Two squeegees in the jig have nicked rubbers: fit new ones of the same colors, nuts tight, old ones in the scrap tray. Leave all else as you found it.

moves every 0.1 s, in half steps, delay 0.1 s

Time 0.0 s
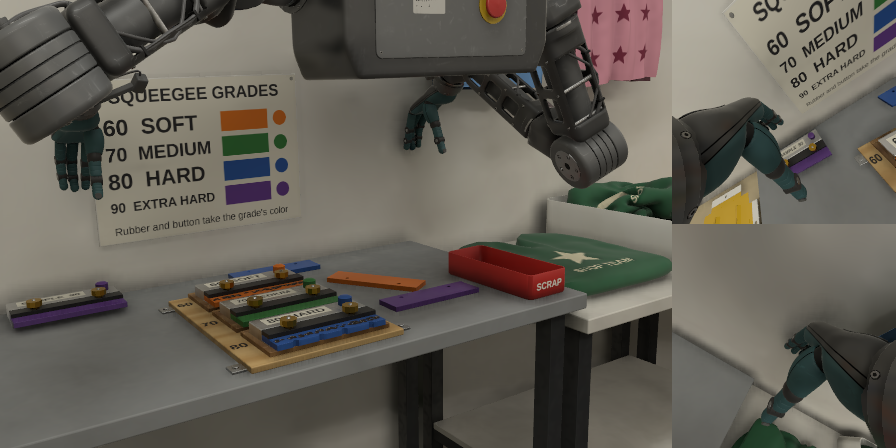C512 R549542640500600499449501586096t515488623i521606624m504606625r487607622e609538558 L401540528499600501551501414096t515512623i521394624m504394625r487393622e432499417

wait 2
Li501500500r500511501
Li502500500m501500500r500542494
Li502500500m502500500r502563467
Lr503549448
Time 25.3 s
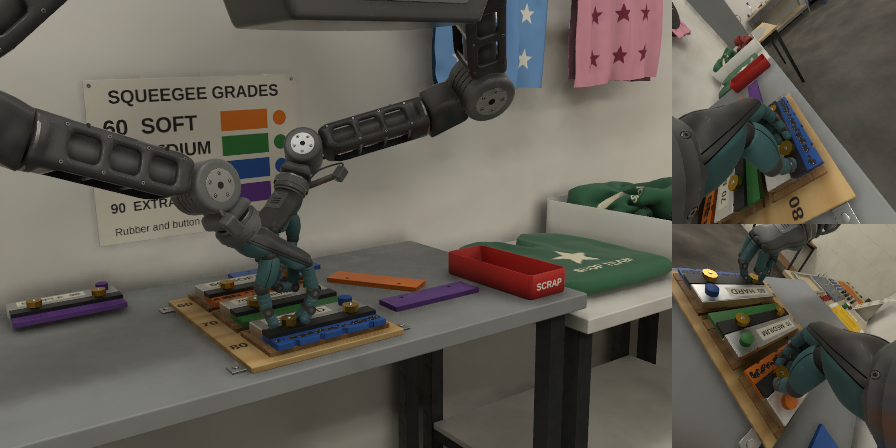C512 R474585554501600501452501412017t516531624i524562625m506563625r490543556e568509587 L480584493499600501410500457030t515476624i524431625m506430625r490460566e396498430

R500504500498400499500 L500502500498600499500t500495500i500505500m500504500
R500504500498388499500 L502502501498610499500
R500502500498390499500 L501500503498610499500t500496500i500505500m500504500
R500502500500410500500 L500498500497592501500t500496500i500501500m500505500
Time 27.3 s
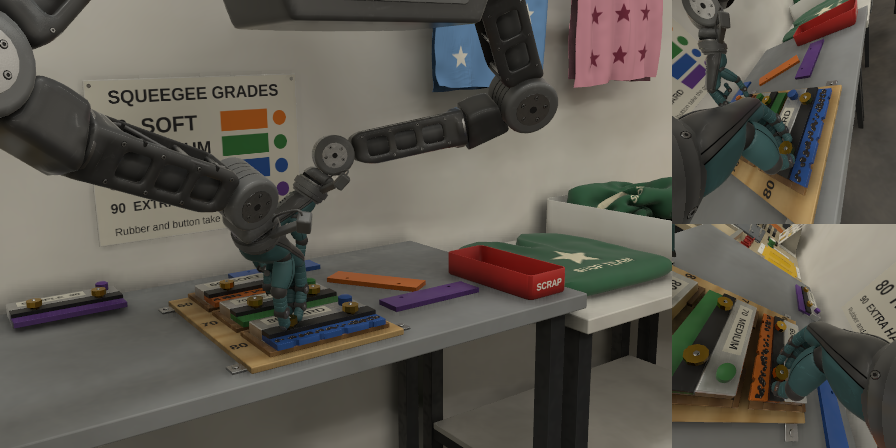C512 R474585554501600499401501488030t515525624i524569625m507570625r490540566e583514571 L480585493501600500482500402017t515469624i524437625m506436624r490457556e419497407

R499500497502616501500 L502500501501382503500t501490497i499504499e674496463
R502500501501612498500t500504500i500495500m500496500 L500498500501388503500e641506491
R503502502501592498500t500503500i500496500m500495500 L499500502501410503500e603512508
R501502503503552499500t500503500i499499500 L500500504502450501500t501495499i499503499m500503499e544514512
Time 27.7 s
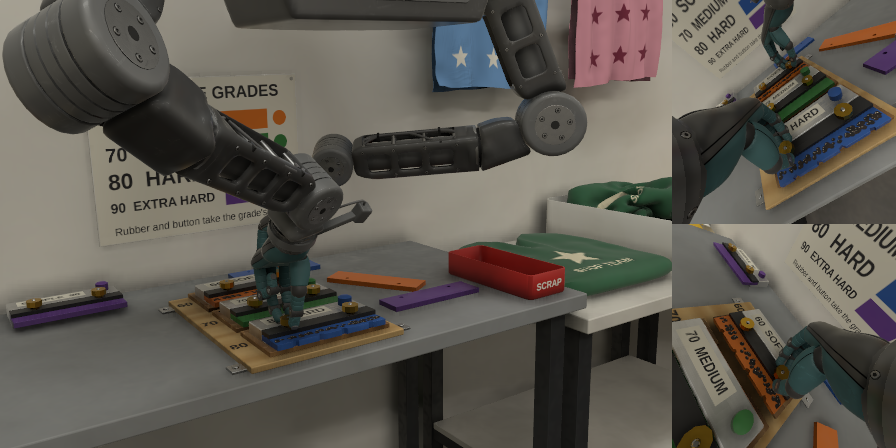C512 R474585554500600498419501559021t515529624i524564626m507565625r490540566e584522534 L479585492500600500555500417017t515469623i524437625m506436624r490457556e450496399

R500502500503498499500t500499500i499499500m499500500 L501500503500504500500t501500500i500501500m500501500
R498502499501446498500t500504499i499497499m499499499r500500499 L501500503500554500500t500502500i500498500m500498500
R497500501501408498500t501508498i499494498m500497498r500500497 L501500503500592500500t500504500i500496500m500496500
R499500502500388500500t501511497i499494498m500496498 L501500503500610500500i500496500e346498524
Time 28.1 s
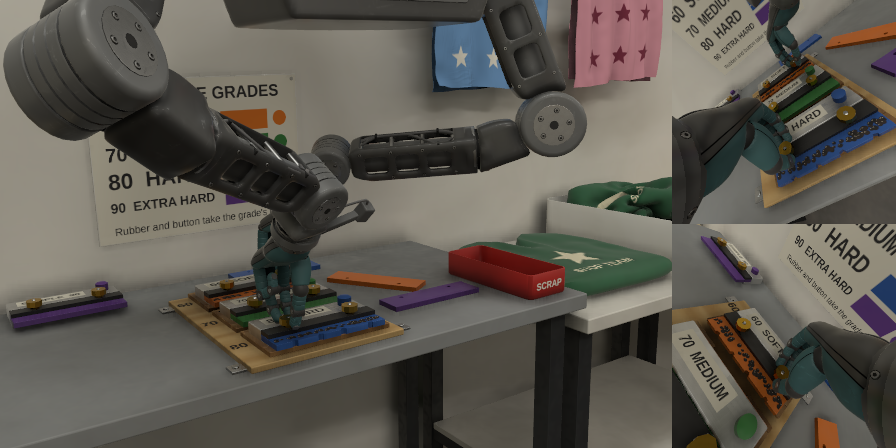C512 R474585554501600500414501551019t515529624i524563626m506564625r490540565e583523530 L480585492499600501547501412021t516471624i524436625m507435624r490457556e450498400

R499498502499384502500t500510497r500500497 L499498502500614500500m500499500
R501498503497392501500t500510497m500496499r500500497 L497498501500608500500t500502500i500498500m500499500r500501503
R501498503498402499500i499494498r500500497 L498500499499598497500r500501505
R501498503498412499500r500500497 L498500499499590497500i500499500r500502506
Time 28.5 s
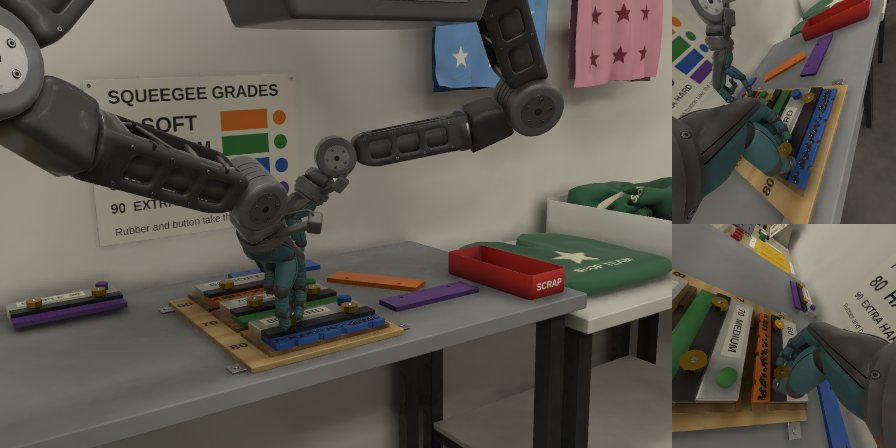C512 R474585554501600501402501479018t516530624i523563625m506563625r490540561e585516566 L480584493498600501474500404027t515474624i524432625m507432624r490458558e421497407

R500498500498416499500r500501497 L500500500498584499500t500501501m500499501r500501505
R500500500498416499500 L500500500498582499500i500499500r500501505e421502581
R500498500498416499500 L499500502499582497500e438504579
R500498500497416498500t499509498r500501498 L500500500499584497500
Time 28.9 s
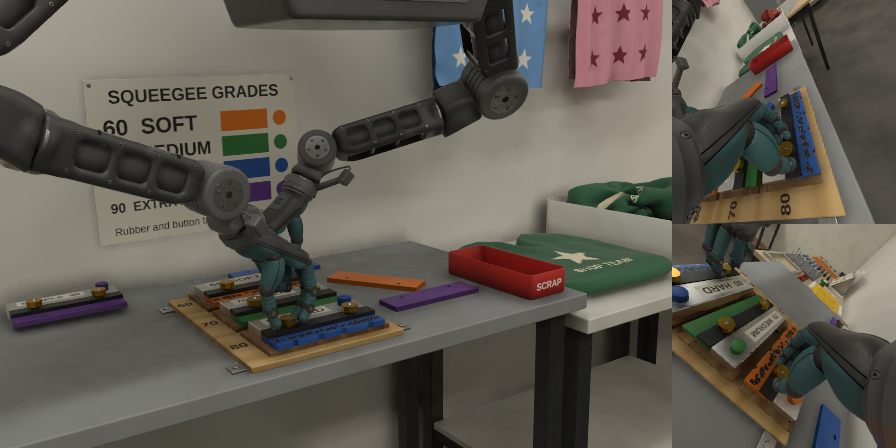C512 R474585554501600501430501429018t516530624i523563625m506563625r490541558e574508585 L480585493498600501425499434029t515475625i524431625m507431625r490460565e401498422

R500498500497410498500 L503498502499588497500
R500498500498406499500t499508498i500494499m500497499 L503498502498594499500
R500500500500400500500t500507498i500495499r499501499 L502500501498602499500t500494500i500504500m500505500
R500500500500390500500 L501500498498612499500e488522628
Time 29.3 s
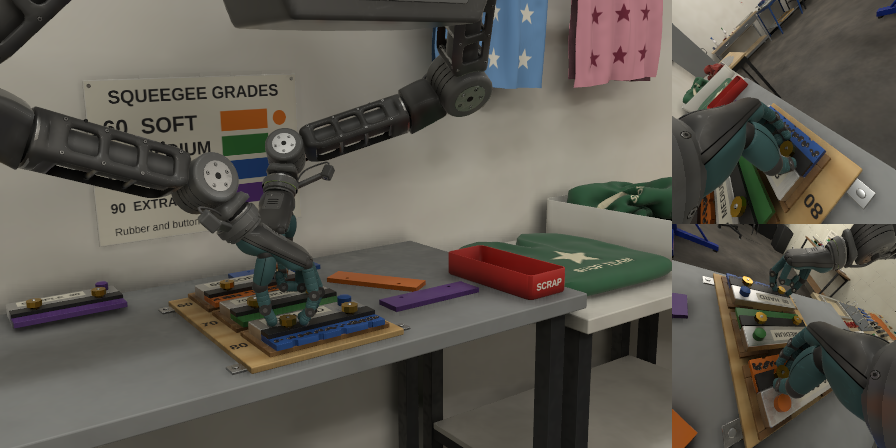C512 R474585554501600500485501401018t515530624i524562625m506563625r490542556e559507591 L480584493499600501401499489029t515475625i524431625m507431625r490460566e391499442

R500498500498394499500t500507498i499496499 L500498500498608499500t500494500i500504500m500505500
R500498500498412499500 L503498499498590499500i500504500m500504500
R500500500498444499500t500508498 L503498499498560499500t500499499i500502500m500501499
R500500500501474498500t500507499m500498499 Lt500494498i499501500m500502499
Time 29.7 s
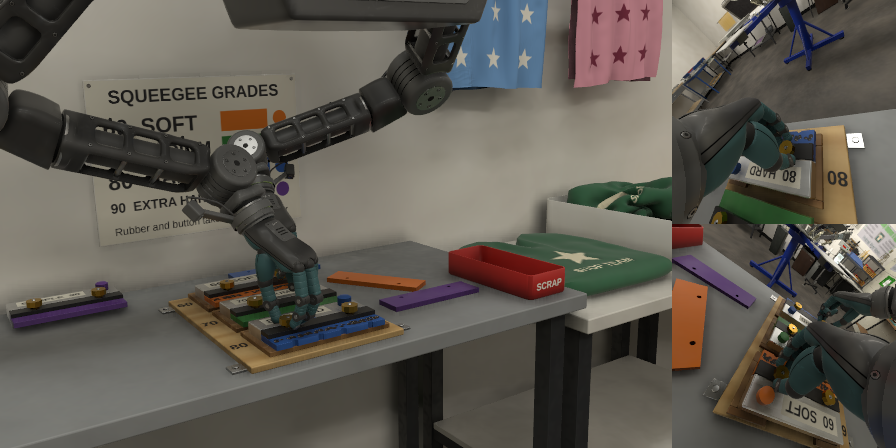C512 R474585554501600500549499413018t515530624i524562626m506563625r489543556e540505592 L480584493500600502415499553019t515470625i524436625m507437626r490460566e390503464

Lt501489497i499503499m500503499r500500497
Ri500496499r500500501 Lt501487496i499504498m500504498
R500500500500500500500m500497499 Li499505498r500500497
Lt501489497m499505498r500500497
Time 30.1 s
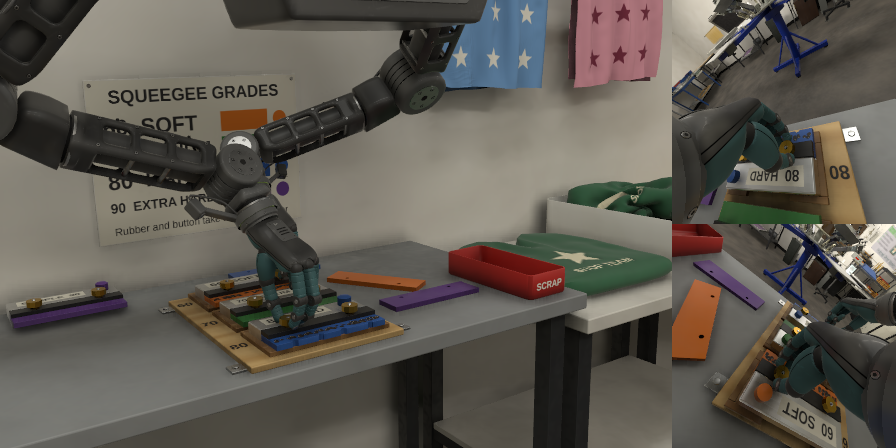C512 R474585554501600500554500416018t515530624i524563626m506563625r489543556e537505592 L480584493500600501419499558017t515468624i524435625m507437625r490460563e391503468

R501500498500504500500t500505498i499497499m500498499 L503500499500498500500i499506499
R501500498500524500500t500502500i500499500m500499500 L503500499500478500500r500500497
R501500498500548500500t500499500i500501500m500501500 L500500500500452500500
R501500498500582500500t500497500i500503500m500503500 L500500500500418500500m500504499r500499497
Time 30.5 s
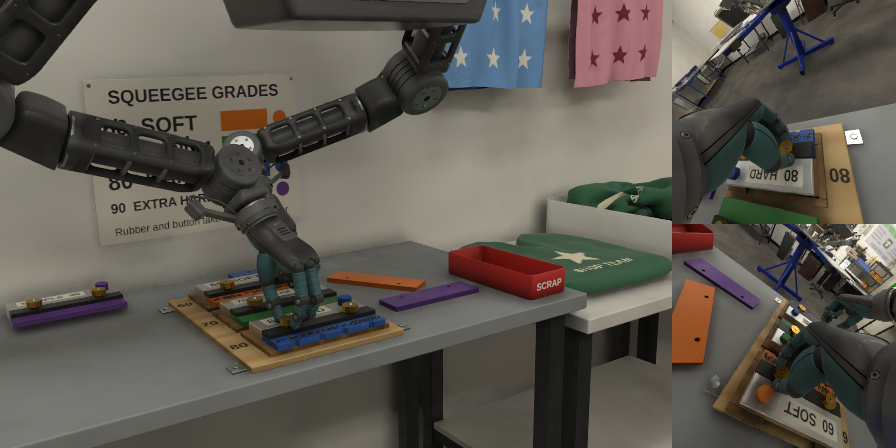C512 R474585554501600500546500411019t514529624i524563626m506564625r489543556e538505592 L480584493500600501414499550017t515468624i524436625m506438625r490460559e391503467

R500500500502604501500t500495500i500506500m500505500 L500500500500394500500
R502502501500610500500i500506500r500498504 L501500498500388500500
R502500501499606502500t501497500r501497506 L501500498500396500500r500499499
R502500501501596503500m500501500r501498507 L501500498502406501500
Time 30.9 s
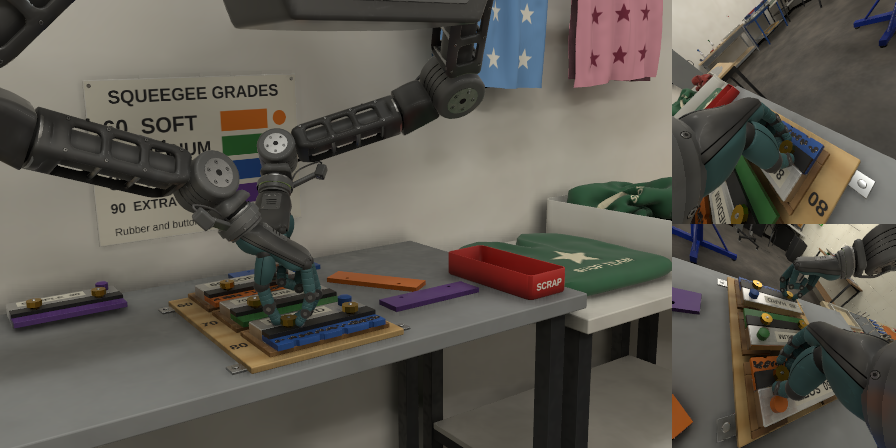C512 R474585554502600500479500402029t514524624i524569626m506569625r489542559e555508591 L480584493499600500401499483016t515468624i524436625m506438625r490459557e390500446

R503500499502588501500r500499505 L503500499502414501500
R500500500500582500500r500500503 L500500500502418501500r500499499
R500500500499580502500 L500500500502420501500e567496412
R502500501502578501500r500500501 L502500501502420501500
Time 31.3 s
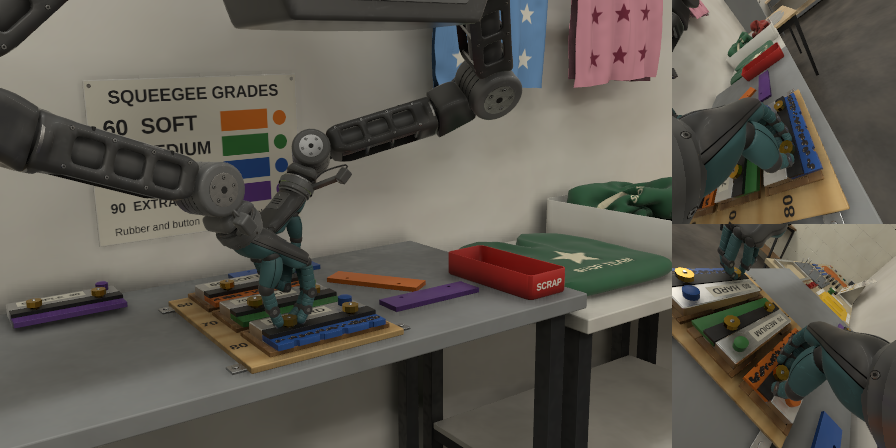C512 R474585554502600500427501432031t515524624i524570626m506569625r490540565e571508587 L480584493500600500428500431016t514468624i524436625m506438625r490457556e399498425

R501500498502578501500 L502500501502420501500
R501500498500584500500 L502500501502416501500e612498418
R499500497500594500500 L502500501501406503500
R499500497502602501500t500505500i499494500m500495500 L502500501501396503500
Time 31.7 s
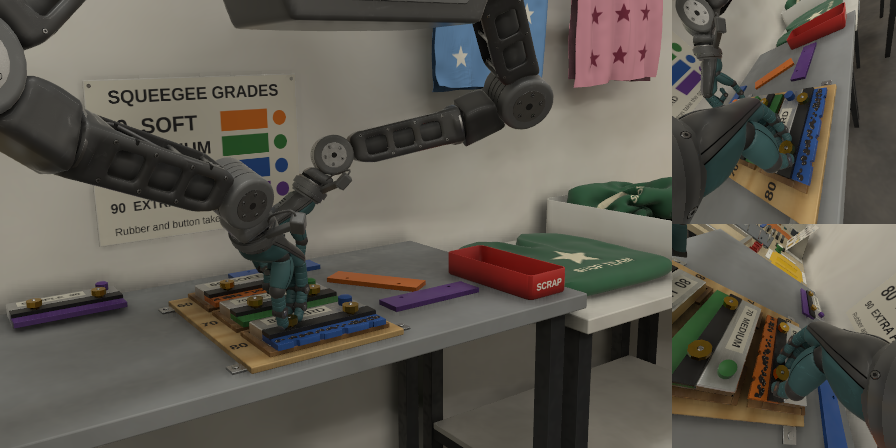C512 R474585554501600499402501481031t515524624i524570626m506569625r490540566e582513575 L479585493500600500476500403016t514469624i523436625m506438625r490457556e416497409

R501500498502612501500 L502500501499386502500e680492450
R503502502503616499500i500493500m500495500 L502500501499384502500e653504482
R502502501501602498500t500504500m500496500 L501500503501400503500e618512506
R502502501501572498500t500504500m499500500 L501500503501428503500t502491498i499504499m500503499e573516514
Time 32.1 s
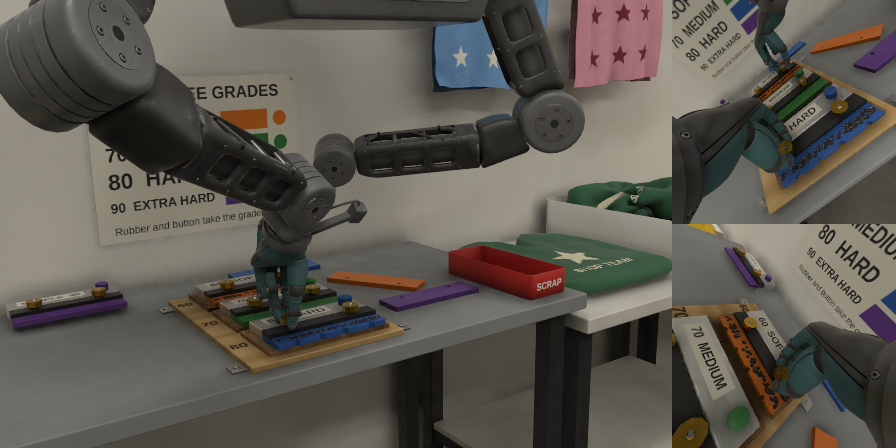C512 R474585554500600499416501554020t515529624i524563626m506564625r490540566e586522541 L479585492500600500549500413016t514469624i523436625m506438625r490457556e447496399

R502502501504518498500t499500500i499497500m500499500 L500500504501480503500t501497500i500501500m500501500
R502502501504468498500t500504499i499495499m500497499r500500499 L501500503500532500500t500501500i500499500m500499500
R499500502501420498500t501508498i499493498m500494498r500500497 L499500502500580500500t500503500i500497500m500497500e387500502
R498500499498392499500t501510497i499493497 L501502503500606500500t499505500i500495500m500494500
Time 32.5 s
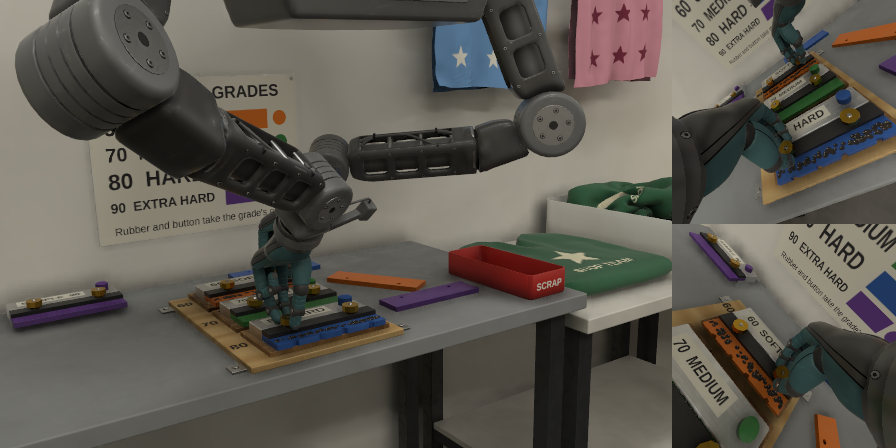C512 R474585554501600500422500562019t515530624i524562626m506564626r490540566e583523530 L479585492499600500558501419018t514470625i524435626m506437625r490457556e452498400

R499500502498384499500r500500497 L499500502500614500500t500506500i500494500m500494500r500502504
R502500501497388501500r500500497 L499500502500610500500t501504500i500498500r500501505e347498557
R502500501497398501500t500510497 L498500499499600497500r500501505
R501500503498408499500r500501497 L497500501499590497500r500501506
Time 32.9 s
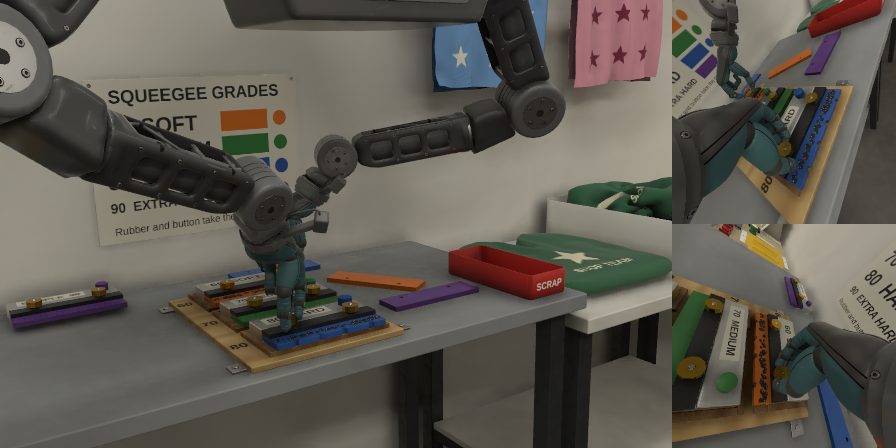C512 R474585554501600501401501485017t516530624i524561625m506562625r490540561e585516565 L480585493498600501479500402031t514476625i524430625m506430625r490458560e423498406

R499500502498414499500 L500500500499584497500r500501505
R500500500498416499500r500501497 L498500499500584500500e417500580
R499500502498416499500 L499500502498582499500e436504576
R500500500498416499500 L502500501498582499500r500500501
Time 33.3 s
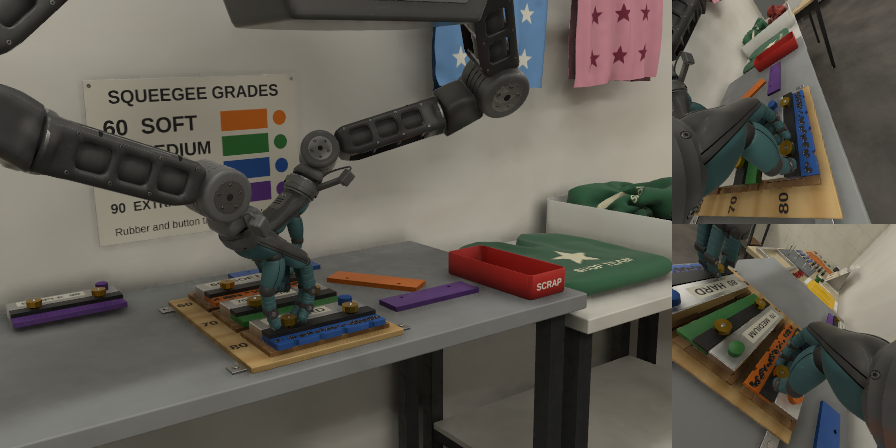C512 R474585554501600501426501433017t516530624i524561625m506562625r490541558e574508586 L479585493498600501428500430031t515476625i523431625m506430625r490459565e402497421

R500498500498412499500r500501499 L503500502498586499500
R500498500498408499500 L501500503498592499500
R500500500498402499500 L502500501498596499500t500494500i500505500m501505500e468514616
R500500500498392499500 L502500501498608499500
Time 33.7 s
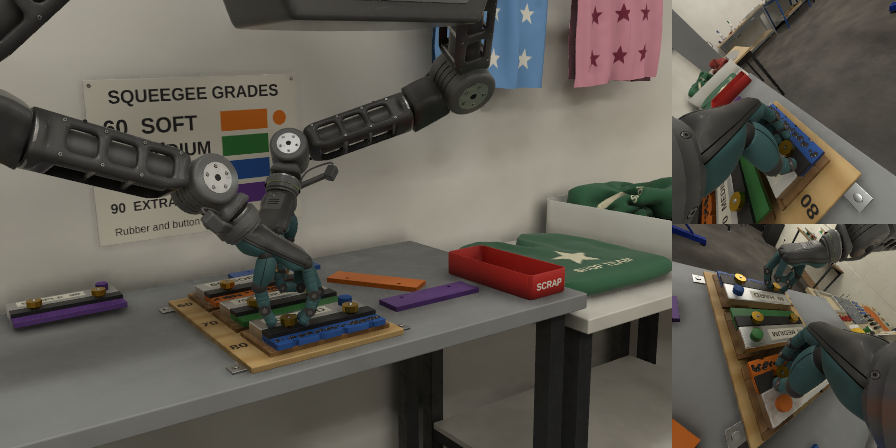C512 R474585554500600501477501403017t516530624i524561625m506563625r490542556e560506592 L480584493499600501402499482030t515476625i524431625m506430625r490460566e391499440

R500500500498388499500 L504500500498612499500t500494500i500505500m500505500
R500498500498404499500 L502498501498598499500t500496500i500505500m500505500
R500498500499436497500t499507498i499496499m500497499 L500498500497566501500t500497499i500502499m500501499
R500500500501488498500t500502500i500499500m500499500 L501500498497514501500t501493497i499504498m500502498r500500498
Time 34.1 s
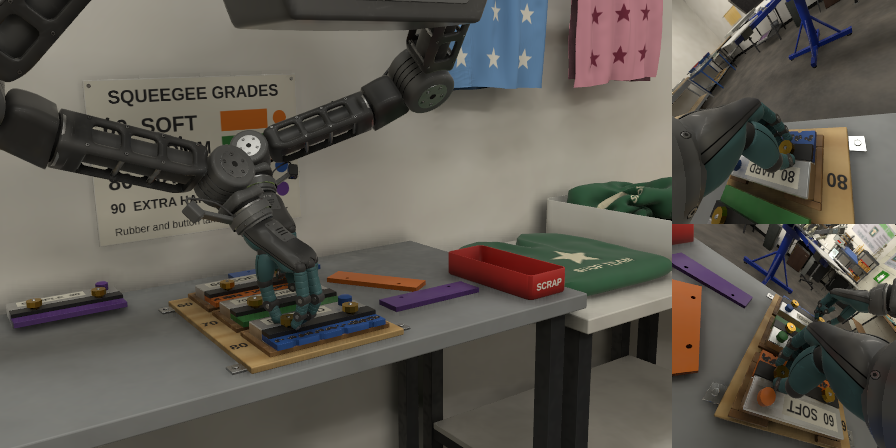C512 R474585554500600500540500408017t516530624i524561625m506563625r490542556e541505593 L480584493500600502410499543019t515470625i524435626m506436626r490459566e390502463

R498500499501538498500t500499500i500501500m500501500 L502500501497464501500t501489496i499505498m500504498r500500497
R501500498500582500500t500497500i500503500m500503500 L503500499500418500500t500491497r500500497
R501500498500606500500t501495500i500505500m500505500 L503498499500394500500t501493498i499504499r500500497
R503500499500610500500m500504500 L501498498501390498500t501493498i499505499r500500497
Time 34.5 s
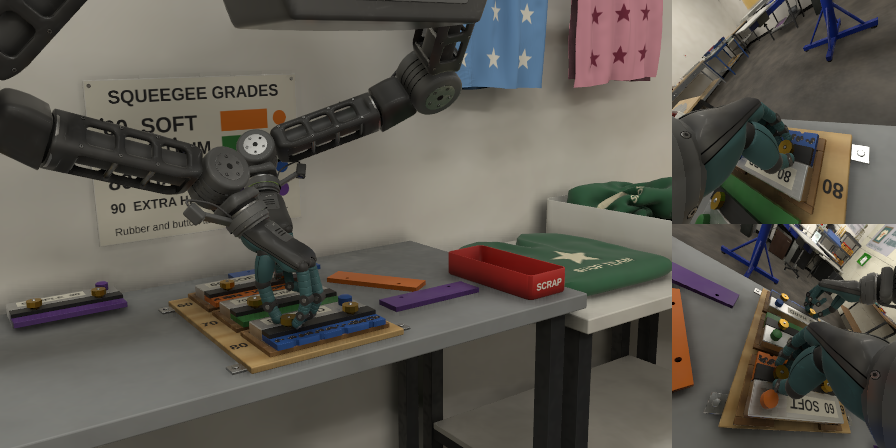C512 R474585554501600500515500401022t515528624i525564626m506565625r490542556e545505593 L480585493499600501402499520017t515468624i524436625m506436625r490459563e389502458

R500500500500604500500t500498500i500504500m500503500r500499503 L501498498501396498500t502492498r500500497
R499500502502596501500r500499505 L500498500503404499500t502491498r500500497
R500500500501588503500i499502500r500498506 L502498501502412501500r500499497
R501500498501582503500t499499500r500499505 L500500500502418501500
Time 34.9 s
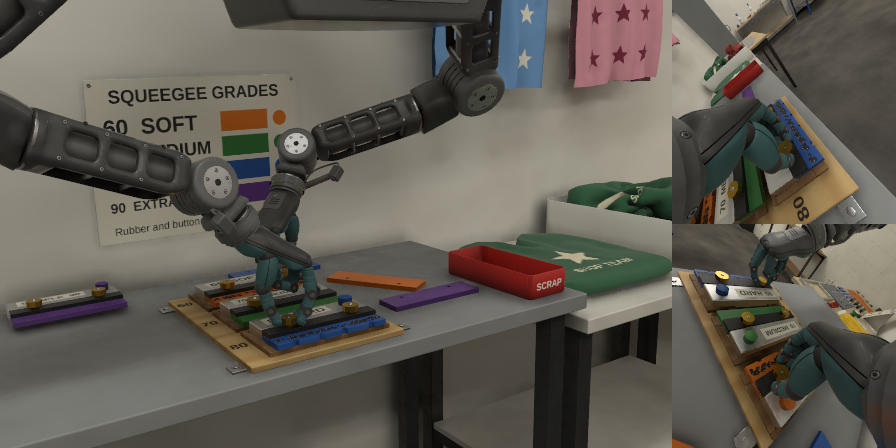C512 R474585554502600500448501415029t516525624i524569626m506569625r490541560e564507590 L480585493500600500412500452017t515469624i524436625m506436625r490459559e393498434

R501500498500580500500r500499504 L502500501500420500500e566496414
R501500498500578500500r500500503 L502498501502420501500r500499498
R500500500500578500500 L502498501502420501500
R501500498502584501500 L502500501502416501500
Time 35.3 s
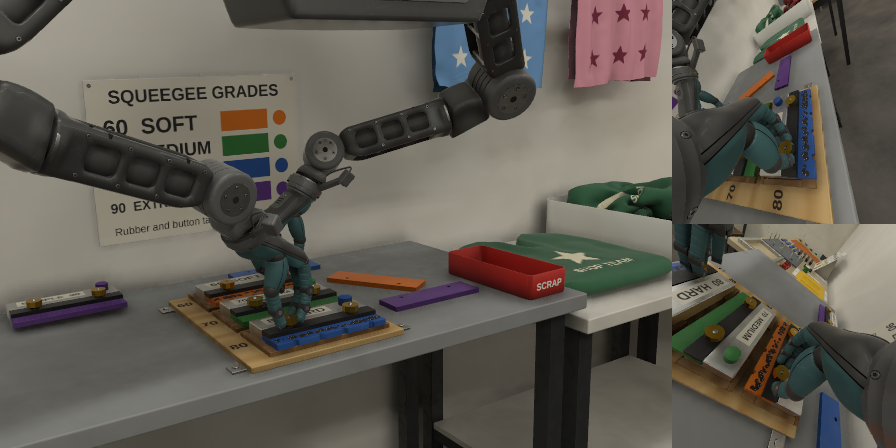C512 R474585554501600500411501455030t515524624i524569626m506569625r490540565e577509583 L480585493500600500450500413017t515469624i524436625m506436625r490458556e406497417

R498500496502594501500 L502500501502406501500e637496424
R498500496502604501500t500504500i500494500m501495500 L502498501501394503500
R500502500500614500500 L501498503499384502500e675496454
R503502502501616498500t500504500i500494500m500495500 L499500502499384502500e652506484
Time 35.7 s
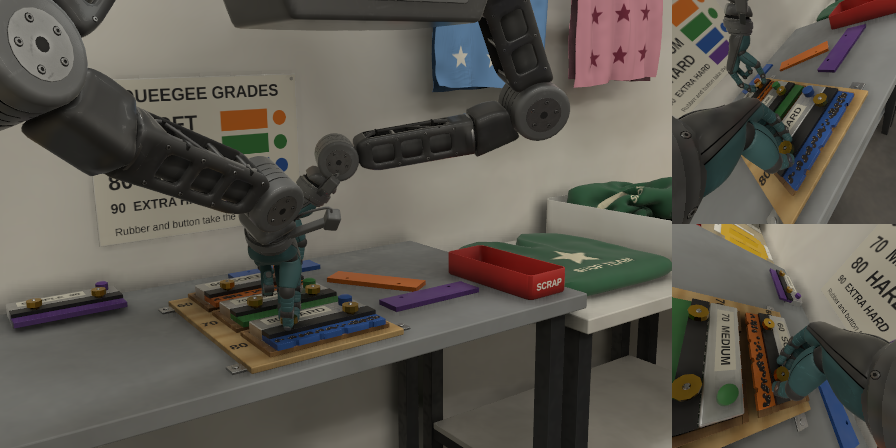C512 R474585554501600499402501519025t515526624i524566626m506566625r490540566e586517561 L480585492500600500514500401017t515469624i524437625m506436625r490458556e432496401

R503502502503598499500t500503501i500496500m500496500 L499500502501402503500
R502500501503572499500t500503501i500499500m500499500 L499498502501430503500e585508509
R500502500503538499500t500500499i500498499m500499499 L501498503499462502500
R498502499501514498500t501505498i499495498m500497498r500500499
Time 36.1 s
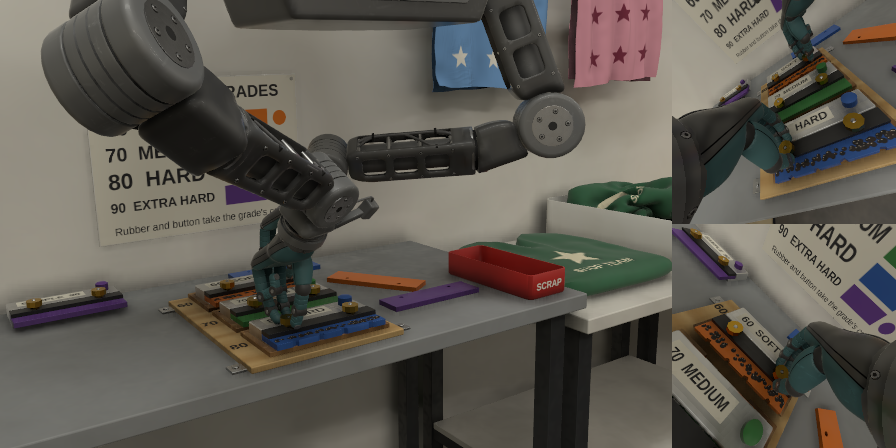C512 R474585554500600499430501572020t515529625i524564626m507564626r490540566e582523529 L479585492500600500568501427017t515469624i524437625m506436625r490458556e457497399

Rt501507497i499494498m499495498r500500497
Rt501508498i499496499m499496499
Ri499496499r500500497 Lr500499500
R502500501500486500500t502509498i499495499m500496499r500500497 L499500502500514500500t501496499i500502499m500502499
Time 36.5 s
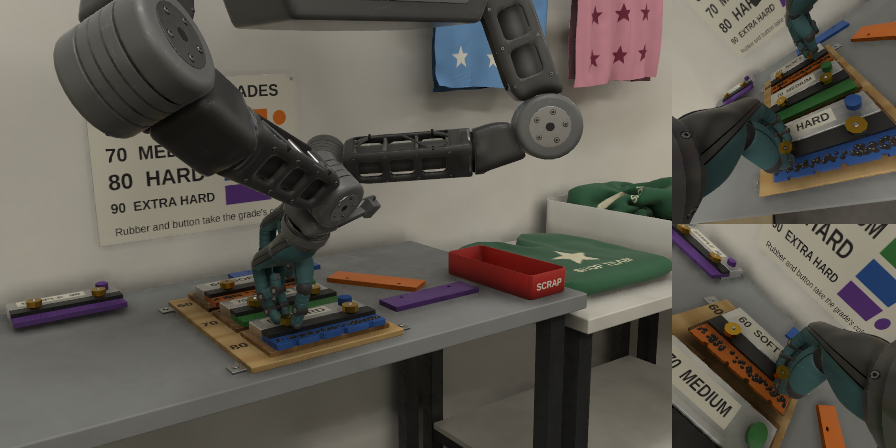C512 R474585554500600500432501573018t514529624i524562625m506563625r490540563e581523526 L479585492499600500570500428017t515469624i524437625m506437625r490458556e459497400

R502500501500464500500t502510498i499494499m500495499 L499500502500536500500t500501500i500499500m500499500r500501500
R500500500500432500500t501508498r500500497 L499500502500568500500t500502500i500497500m500497500r500501500
R498500499498402499500t500509498i499493498m500496498 L501500503501598498500t499504500i500495500m500495500e359500509
R497500501498386499500t500510497m500496498r500501497 L497500501501614498500
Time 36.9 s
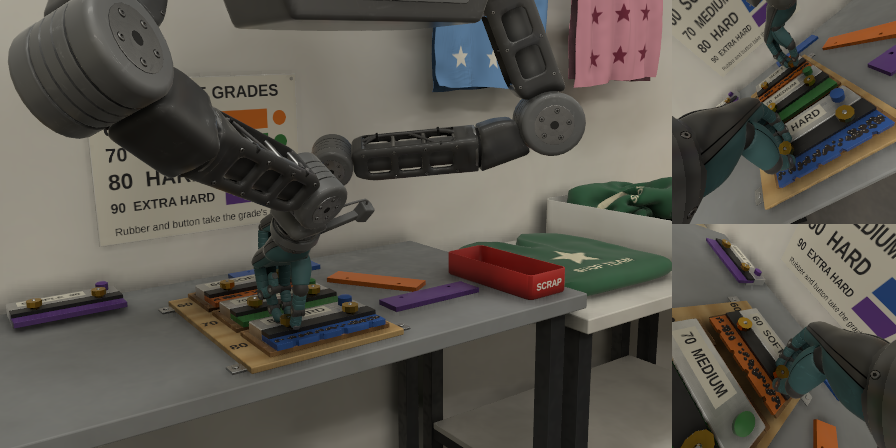C512 R474585554501600500412500548018t516530624i523563626m506562625r490540559e585522536 L480585493499600500544500410022t515471624i524435625m506434625r490458556e451497399

R497500501498386499500 L496500500500614500500
R500500500497394501500r500501498 L499500497500606500500t500501500
R502500501497404501500 L501500498501596498500t500501500r500501503
R501500503497412501500 L498500499499590497500r500501505
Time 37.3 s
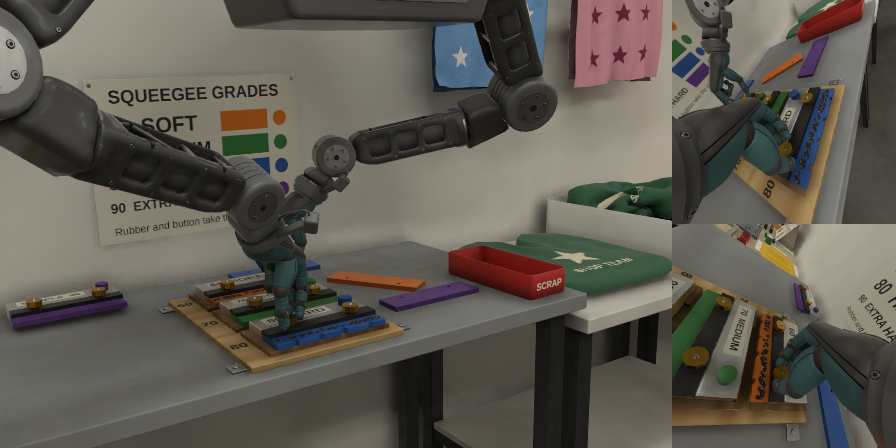C512 R474585554501600501403501474017t516529624i523562626m506561625r490542557e583514572 L480584493498600501470500405028t515474624i524431625m506431625r490458556e420497407

R500500500498416499500m500497499r500502499 L498500499498586499500t500501500r500501505e403500584
R499498502498416499500 L498500499498584499500r500501506e429502576
R500498500498416499500 L501500498498582499500i500499500r500501505e448506571
R500500500498414499500 L503500499498586499500
